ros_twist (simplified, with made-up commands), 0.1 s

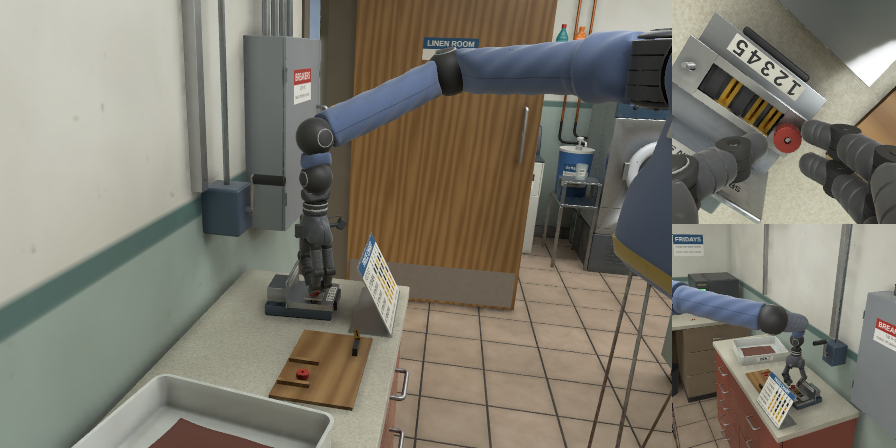R 701 -508 99, 1 0 -100, -44 90 0, 26, tips 0 -25 177, 15 23 178, -15 24 178. Camera 676 745 650, -2 -95 -30, -100 1 3

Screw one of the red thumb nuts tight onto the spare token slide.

twist: {linear: {x: 0.005, y: 0.004, z: -0.002}, angular: {x: 0.01, y: 0.02, z: 1.78}}
gripper: {position: 0.026}
thumb: {thumb_x: 0.000, thumb_y: 0.000, thumb_z: 0.000}
index: {index_x: 0.000, index_y: 0.000, index_z: 0.000}
middle: {middle_x: 0.000, middle_y: 0.000, middle_z: 0.000}
